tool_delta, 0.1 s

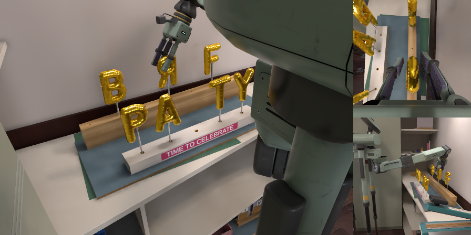R -69 316 848, -47 84 -28, -51 0 86, 42. Camera 544, -3 53 85, 100 6 0

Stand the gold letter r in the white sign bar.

R498500506500500500472
